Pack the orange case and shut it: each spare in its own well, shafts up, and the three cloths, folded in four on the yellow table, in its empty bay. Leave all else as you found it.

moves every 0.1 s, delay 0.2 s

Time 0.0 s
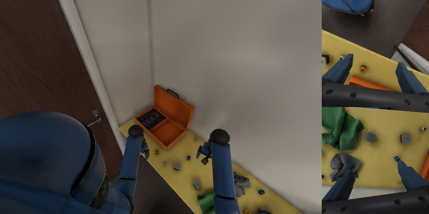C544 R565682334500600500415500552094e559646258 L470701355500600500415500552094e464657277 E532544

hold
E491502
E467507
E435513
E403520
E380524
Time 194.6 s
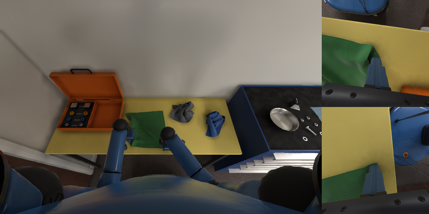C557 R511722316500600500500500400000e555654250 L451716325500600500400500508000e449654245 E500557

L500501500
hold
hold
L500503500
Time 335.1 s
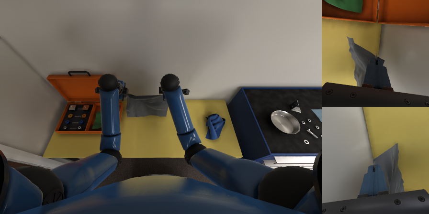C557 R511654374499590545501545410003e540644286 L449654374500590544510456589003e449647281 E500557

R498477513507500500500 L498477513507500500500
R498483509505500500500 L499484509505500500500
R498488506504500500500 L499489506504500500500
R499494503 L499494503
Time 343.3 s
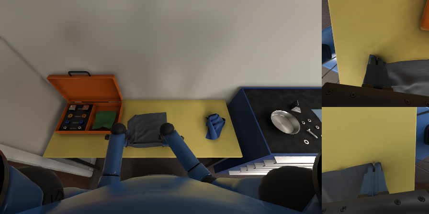C557 R510722322500600500501500400003e552653255 L447722321500600500510500599003e449653242 E500557

hold
R500501498500500500508 L500502498500500500508
R500501496500500500516 L500501496500500500516
R500501495 L500501494
R500501494500500500524 L500502494500500500524
R500501494 L500501494
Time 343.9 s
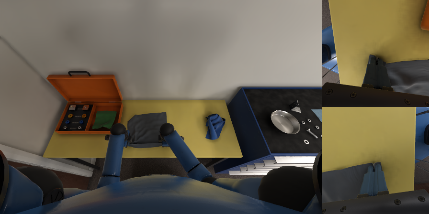C557 R510722321500600500501500400003e553653254 L447722321500600500510500599003e449653241 E500557

R501501495500500500511 L500501495500500500521
R501501495 L500501496
R500501495500500500508 L500501495499500500508
R500501495 L501501494
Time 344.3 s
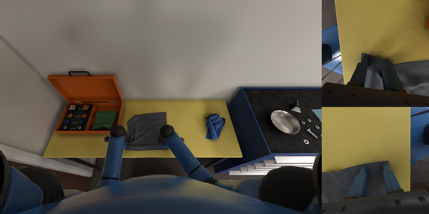C557 R510722319500600500501500400035e554654253 L447722319500600501510499599035e449653239 E500557

R501501495 L501501495
R501501496 L500501496
hold
hold
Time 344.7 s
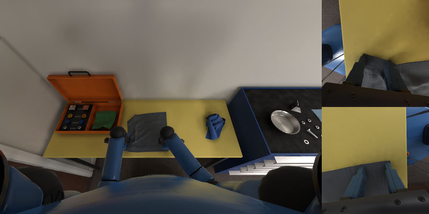C557 R510722317500600501501501400043e555654251 L447722317500600500510500599043e449653237 E500557

hold
R500495499 L500495499
R500488499 L500488499
R500481500 L500481501
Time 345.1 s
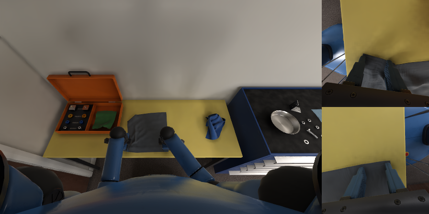C557 R510721317500600500501500400043e555654251 L447721316500600500510500599043e449653237 E500557

R501476502 L499476502
R502475507 L497475508500497500500
R502477514 L494478516500494500500
R504482521 L491482525500492500500
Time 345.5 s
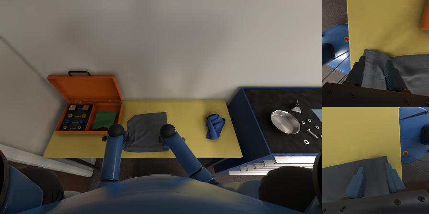C557 R511713317500600501501501400043e555654250 L447712317500600500510500600043e449653237 E500557

R505486526 L489486532500490500500
R506487528 L488488535499489500500
R506488528 L487487534500489500500
R506488527 L488487533500489500500
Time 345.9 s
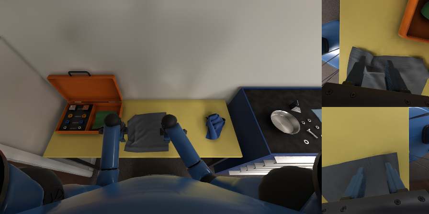C557 R513705327500600500501500400043e552653256 L443705329500600500496500600043e449654247 E500557

R505488525 L489488531500490500500
R504489522 L490489527500491500500
R504492518 L492491522501493500500
R503494513 L494494516501495500500
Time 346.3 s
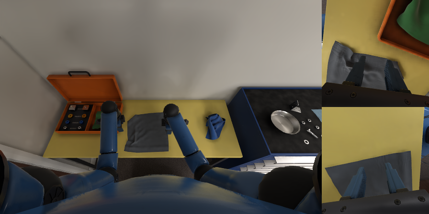C557 R515700337500600500501500400043e548652265 L438700341500600500481500598043e447652263 E500557

R502495509 L496496511500496500500
R501497504 L498497505
hold
R500500500
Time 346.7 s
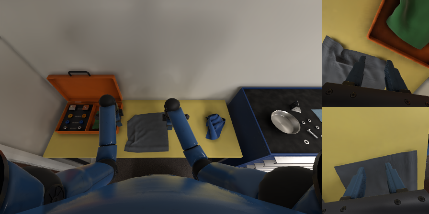C557 R516697344500600500501500400043e547650271 L435697350500600500472500596043e446651271 E500557

hold
L501500500
R498504501 L504504498500501500500
R496508501 L508509495500503500500
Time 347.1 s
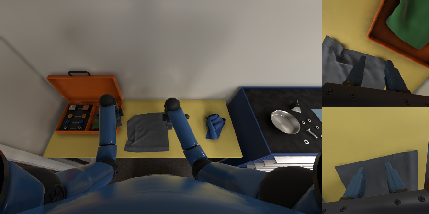C557 R516697344500600500501500400043e547650271 L435697350500600500472500596043e445651271 E500557

R494512501500499500500 L513513492500505500500
R492516501 L516516491500506500500
R491519502500499500500 L519519489500507500500
R491521503 L520520488500507500500
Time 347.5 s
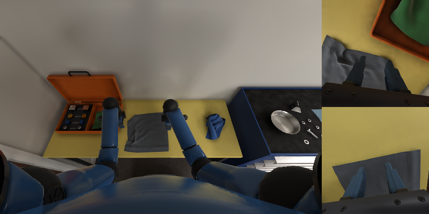C557 R514702345500600500502500400043e546650272 L439702347500600500478500597043e446651269 E500557

R492521502500499500500 L517520490500506500500
R494519501 L512520493501505500500
R496519501 L506520496
R498519500 L503519497
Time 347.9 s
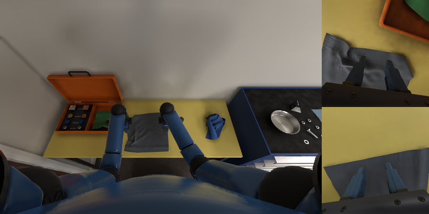C557 R510711346501600500503500400043e545649274 L447711343500600500487500599043e448652263 E500557

R500516500 L501516499
R501512500 L500512500
R500506500 L500506501
L500501500
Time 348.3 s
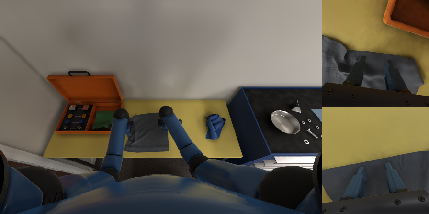C557 R510719346500600500503500400043e544649275 L448719342500600500489500599043e449653262 E500557

R500500499
hold
hold
hold
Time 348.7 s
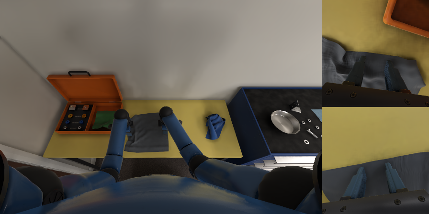C557 R510720346500600500503500400043e544649275 L448720342500600501489499599043e449653262 E500557

R500502500 L500503500
R500505500 L500506500
R500506500 L500506500
R500506500 L500505500
L500503500
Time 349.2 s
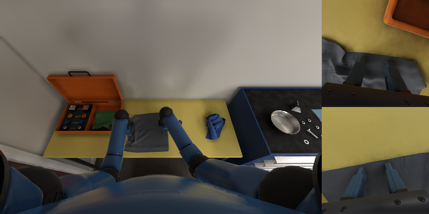C557 R510721346500600500503500400043e544649275 L448721342500600501489499599043e449653262 E500557

R500502500500500500497 L500503500500500500497
R500503500500500500496 L500503500499500500496
R500503500500500500509 L500503500500500500509
hold
